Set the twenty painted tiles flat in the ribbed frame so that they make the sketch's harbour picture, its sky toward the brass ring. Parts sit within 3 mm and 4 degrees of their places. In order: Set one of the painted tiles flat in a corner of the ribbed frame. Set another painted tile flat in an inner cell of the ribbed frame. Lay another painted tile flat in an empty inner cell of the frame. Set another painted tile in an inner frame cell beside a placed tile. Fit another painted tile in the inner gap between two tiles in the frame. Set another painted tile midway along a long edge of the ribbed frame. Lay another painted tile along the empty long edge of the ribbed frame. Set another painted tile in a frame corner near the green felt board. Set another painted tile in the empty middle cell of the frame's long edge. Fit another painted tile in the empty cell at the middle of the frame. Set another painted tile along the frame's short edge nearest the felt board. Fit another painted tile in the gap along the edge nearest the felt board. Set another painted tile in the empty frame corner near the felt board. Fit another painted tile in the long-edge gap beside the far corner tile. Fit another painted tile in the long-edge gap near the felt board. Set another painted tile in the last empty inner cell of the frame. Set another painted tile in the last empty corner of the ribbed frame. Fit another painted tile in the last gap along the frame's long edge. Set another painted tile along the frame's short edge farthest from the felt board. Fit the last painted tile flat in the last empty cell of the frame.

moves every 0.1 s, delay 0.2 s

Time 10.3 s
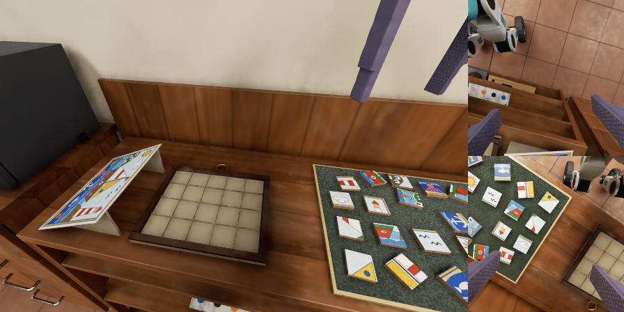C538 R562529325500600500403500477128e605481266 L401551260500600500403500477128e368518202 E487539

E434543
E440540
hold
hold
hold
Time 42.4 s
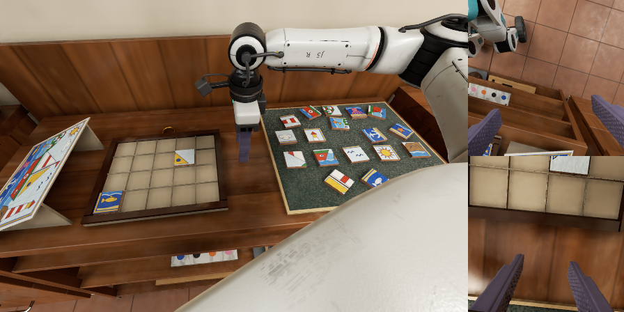C550 R509602343500600501492499600063e580533331 L396547232500600500414500450128e382514166 E470550

R558508499500502499500
R551509500
R541509500500501499500
R525506500
R512503500
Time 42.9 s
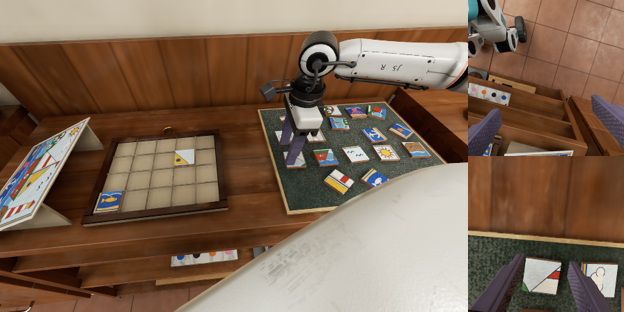C550 R537605343500600501496499600063e607535315 L396547232500600500414500450128e382514166 E470550

R504501500
hold
R500500500
hold
R500501500
R500504500499500500500
R500507500
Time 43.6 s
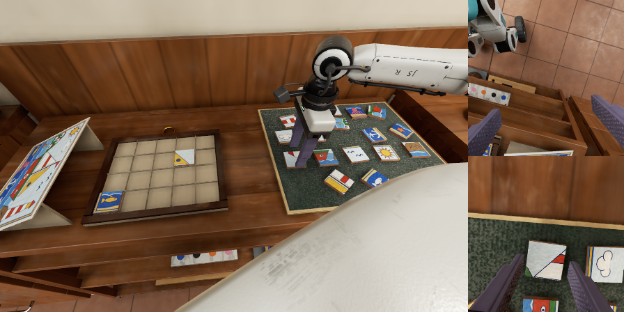C550 R544607342500600501496499600063e612535310 L396547232500600500414500450128e382514166 E470550

R500509499
R500509499
R500506500
R500502500500500500460
R500501500500500500460
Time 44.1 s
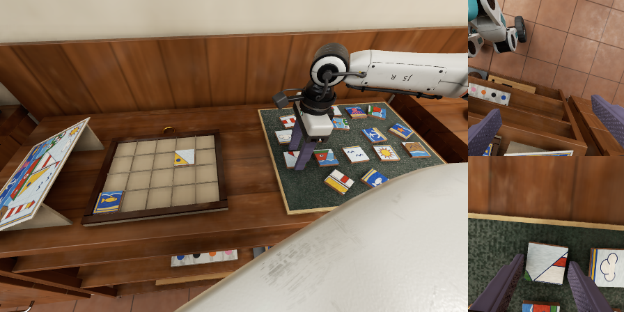C550 R544610342500600500496500600063e611536310 L396547232500600500414500450128e382514166 E470550

R500500500500500500460
hold
R500500500500500500460
R500500500500500500490
R500499500500500500490
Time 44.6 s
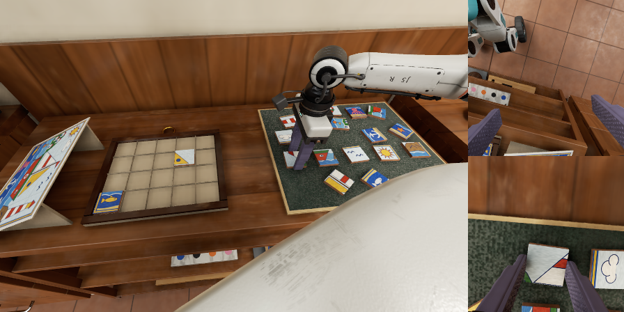C550 R544611342500600500496500600055e611536311 L396547232500600500414500450128e382514166 E470550

R500497500500500500490
R500493500
R497488500500501500500
R491484500500504500500
R477484499500509500500
R462488499500515500500e474495525
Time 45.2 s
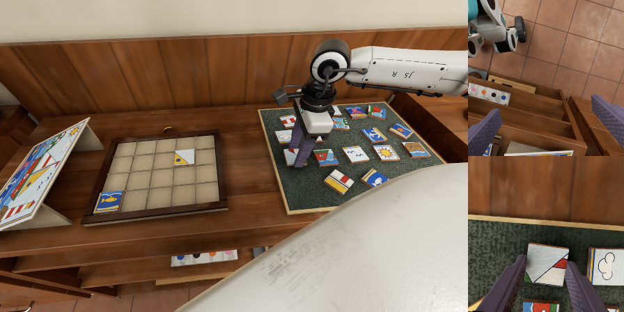C550 R543607342500600500498500600055e611535311 L396547232500600500414500450128e382514166 E470550

R447493499500520500500e460495533
R438498499500523501500e450498536
R434500498500525501500e444500532
R433499498500526501500e441500527
R433499498501526501500e438500521
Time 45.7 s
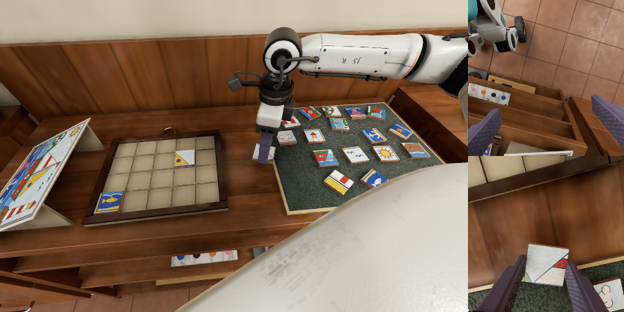C550 R517603342501600499531500595055e594534325 L396548232500600500414500450128e382514166 E470550

R434500498501526501500e438500515
R434500498500527501500e437500509
R433501498500527501500
R433501499501526501500
R433501499501526501500
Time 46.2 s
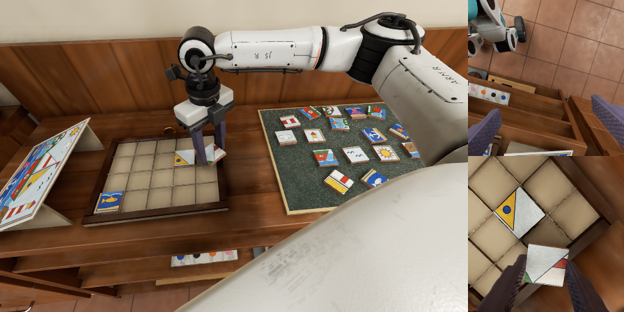C550 R481603340501600499573500568055e559534335 L396547232500600500414500450128e382514166 E470550

R434503499501526501500
R436505499501525501500
R444506500501522501500
R455505500501518501500
R471504501501511501500
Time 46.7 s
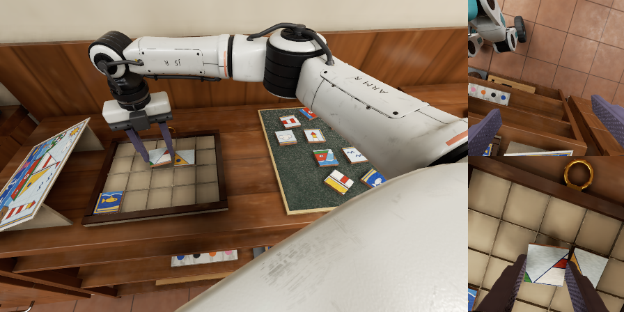C550 R446605339501600499596500527055e522535328 L396548232500600500414500450128e382514166 E470550

R486503501501505501500
R496501502501502501500
hold
R500500501
hold
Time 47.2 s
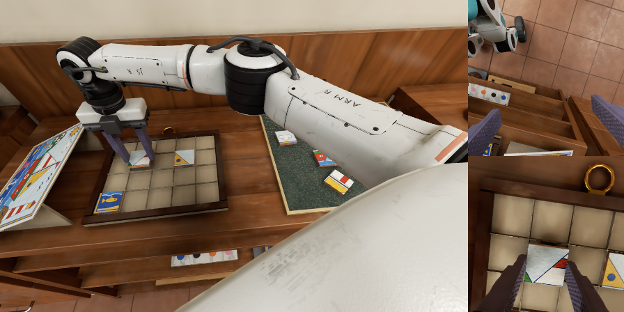C550 R435606339500600500599500513055e507536319 L396548232500600500414500450128e382514166 E470550

R500501500
R500504500
R500507500
R500508500
R500507501
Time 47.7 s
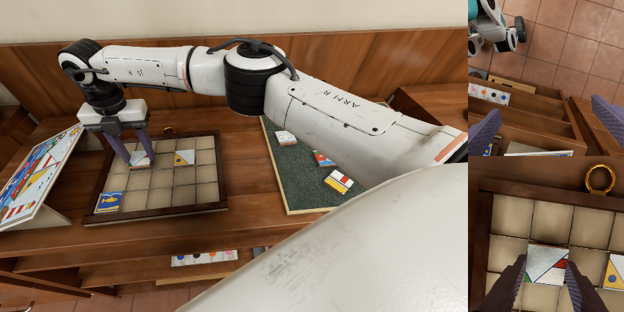C550 R434607339499600500599500513055e507537319 L396548232500600500414500450128e382514166 E470550

R500505501
R500503500500500500510
R500502500500500500508
hold
hold
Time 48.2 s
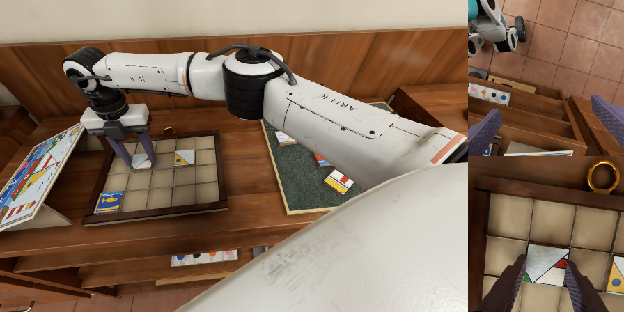C550 R434610339500600500599500513055e507538318 L396548232500600500414500450128e382514166 E470550

R500499500
R500496500
R503493500
R511488501
R522485501
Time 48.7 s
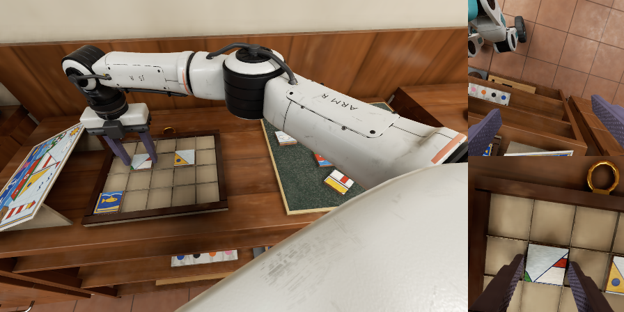C550 R435609339500600500599500513063e507538318 L396548232500600500414500450128e382514166 E470550

R538485502
R553488502
R562493503
R566498502
R568500502499501499500
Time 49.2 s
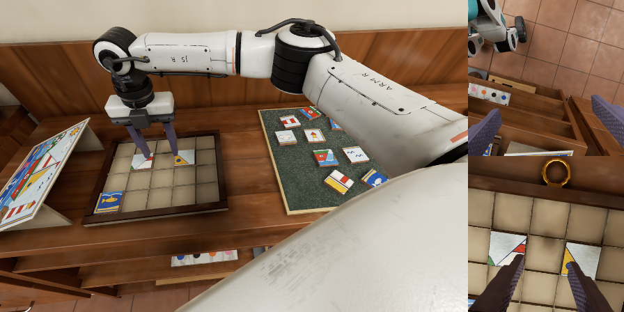C550 R454602340499600501599501513063e526534329 L396548232500600500414500450128e382514166 E470550

R568500502
R568501502
R568501502
R568501503
R568501503e562498481
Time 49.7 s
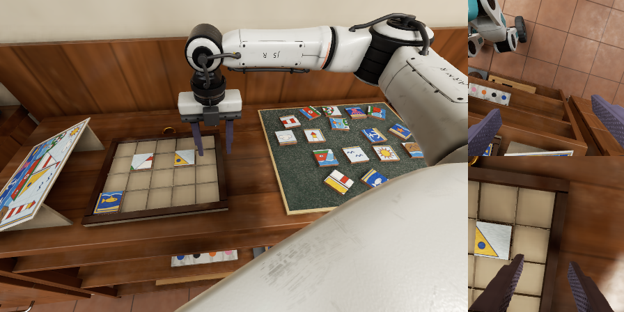C550 R490602341499600501599501512063e562534335 L396548232500600500414500450128e382514166 E470550

R568501503e560498476
R568500503e557500470
R568501502499501499500e553501465
R568502502
R567506502
